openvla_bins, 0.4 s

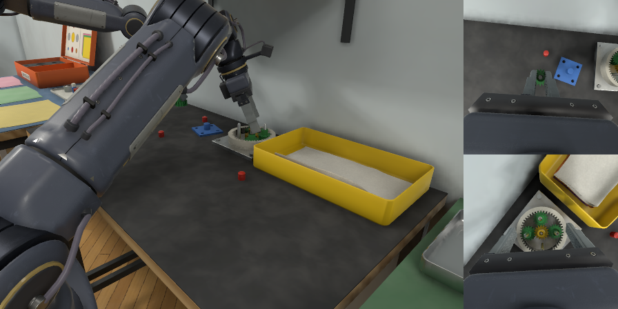R 56 -84 813, 38 85 37, -4 41 -91, 98. L -145 -167 935, 38 65 65, 67 30 -69, 16. Base. Camera 1144, -1 -91 -41

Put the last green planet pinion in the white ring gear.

123 119 105 127 104 117 227 136 130 121 128 159 141 0 128 128 128
